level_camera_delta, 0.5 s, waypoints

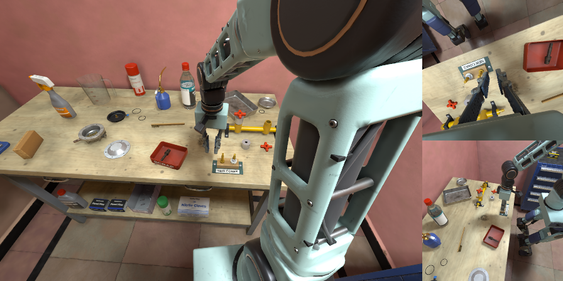R 2 481 415, 0 100 0, -99 0 15, 21. Camera 591, 0 73 68, 100 0 0

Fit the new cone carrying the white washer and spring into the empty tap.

R586502494499491499500
